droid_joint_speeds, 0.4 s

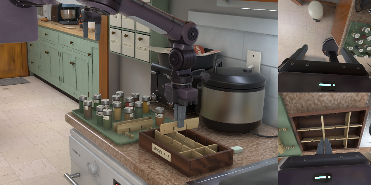R joints 88 77 -111 81 -66 3 98, 426 -516 106, 0 1 -100, -4 -100 -1, 3. L joints 124 41 -126 98 -74 23 142, 510 241 292, 0 0 -100, 0 -100 0, 110. Torso joints 933. Base. Camera -370 -1468 527, 54 80 -25, 83 -55 1

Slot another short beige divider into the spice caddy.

[-0.12, -0.09, -0.01, -0.40, 0.10, 0.16, -0.27, 1.00, 0.00, 0.01, 0.00, 0.00, 0.00, 0.00, 0.00, 0.00, 0.000, 0.000, 0.000, 0.000]
